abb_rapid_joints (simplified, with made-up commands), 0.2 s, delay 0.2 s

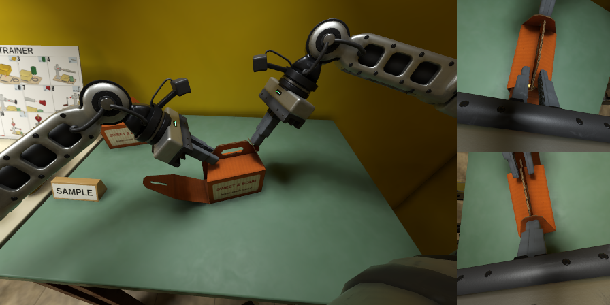R joints 85 74 -72 116 -67 79 -39, 387 -226 946, 7 49 -87, 99 -14 0, 0. L joints 68 14 -62 96 -91 71 -26, 401 -119 925, -11 -71 -70, -99 15 0, 16. Torso joints 317. Base. Head -24 42. Camera 116 -34 1197, 68 -30 -67, -41 -91 0
T_ROB_R: MoveAbsJ [84.6,74.0,-72.3,116.3,-67.2,78.6,-39.3], v10, fine, tool0;
T_ROB_R: g_MoveTo 0.0;
T_ROB_L: MoveAbsJ [67.6,14.3,-62.4,96.1,-91.3,71.1,-25.6], v10, fine, tool0;
T_ROB_L: g_MoveTo 15.6;
Set_torso [316.9];
Set_base [0.0,0.0,0.0];
Set_head [-24.1,41.9];

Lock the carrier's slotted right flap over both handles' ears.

T_ROB_R: MoveAbsJ [84.5,73.9,-72.4,116.3,-67.3,78.4,-39.3], v10, fine, tool0;
T_ROB_L: MoveAbsJ [68.6,15.8,-61.7,97.0,-90.0,72.7,-25.4], v30, fine, tool0;
Set_base [-0.2,0.0,0.0];
